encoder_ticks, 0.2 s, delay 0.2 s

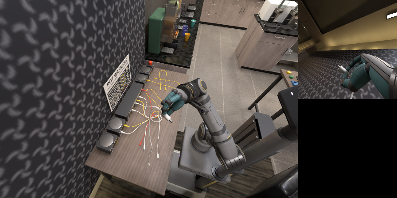R joints 77 -54 34 97 145 81 -52, 325 274 1549, 43 86 -26, 15 22 97, 1, tips 15 28 91, 16 47 92, 6 38 52. Torso joints 592. Base. Camera 303 478 1850, 18 -62 -76, -95 -31 3
2923,1430,2436,3157,3701,2974,1452,1,15,28,91,16,47,92,6,38,52,592,0,0,2048

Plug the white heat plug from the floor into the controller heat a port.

2923,1430,2436,3157,3701,2974,1452,0,16,44,84,20,30,77,6,38,52,592,0,0,2048
